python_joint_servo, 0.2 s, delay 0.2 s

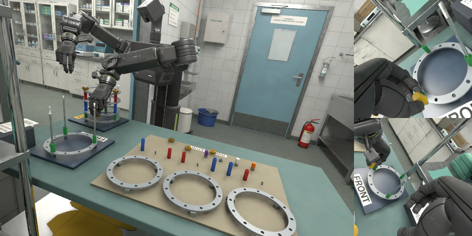R joints 120 19 -115 85 113 -43 11, 569 28 260, 0 0 -100, 65 76 0, 30, tips 12 18 105, 20 61 105, 5 61 105, -8 34 56, -17 33 50. L joints 107 46 -118 107 58 -74 99, 566 232 126, 0 0 -100, -87 -49 0, 5, tips 12 -31 104, 20 -51 105, 5 -45 105, -8 -36 47, -18 -35 43. Torso joints 738. Base. Camera 964 908 400, -76 -56 -33, -62 77 13
right.servo_j([2.090, 0.329, -2.001, 1.490, 1.965, -0.755, 0.198])
right.gripper.move(0.030)
right.move_thumb(0.012, 0.018, 0.105)
right.move_index(0.020, 0.061, 0.105)
right.move_middle(0.005, 0.061, 0.105)
right.move_ring(-0.008, 0.034, 0.056)
right.move_little(-0.017, 0.033, 0.050)
left.servo_j([1.866, 0.797, -2.063, 1.867, 1.009, -1.284, 1.728])
left.gripper.move(0.005)
left.move_thumb(0.012, -0.031, 0.104)
left.move_index(0.020, -0.051, 0.105)
left.move_middle(0.005, -0.045, 0.105)
left.move_ring(-0.008, -0.036, 0.047)
left.move_little(-0.018, -0.035, 0.043)
torso.move(0.738)
base.move(0.000, 0.000, 0.000)

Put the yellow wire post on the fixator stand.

right.servo_j([2.091, 0.330, -2.000, 1.490, 1.965, -0.755, 0.198])
right.gripper.move(0.029)
right.move_index(0.020, 0.060, 0.105)
right.move_middle(0.005, 0.060, 0.105)
left.servo_j([1.744, 0.753, -2.099, 1.719, 0.928, -1.159, 1.733])
left.gripper.move(0.000)
left.move_thumb(0.014, -0.040, 0.101)
left.move_index(0.019, -0.044, 0.103)
left.move_middle(0.005, -0.044, 0.105)
left.move_ring(-0.008, -0.036, 0.048)
left.move_little(-0.018, -0.034, 0.043)
